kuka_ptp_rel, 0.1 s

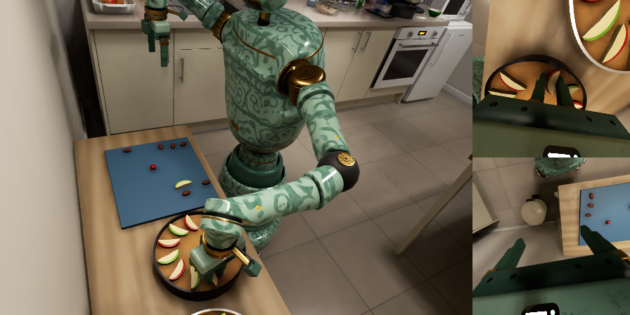R joints 140 43 -101 120 -95 110 -141, 407 -164 271, 0 0 -100, 0 100 0, 110. L joints 81 68 -70 76 116 -106 -42, 523 519 53, -1 1 -100, 99 14 -1, 20. Torso joints 225. Base. Camera 730 792 704, -46 -60 -65, -85 50 14

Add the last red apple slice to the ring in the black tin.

L: PTP_REL {A1 -0.05, A2 0.00, A3 -0.02, A4 0.13, A5 -0.04, A6 0.08, A7 0.09}
L: GRIP(35.1)
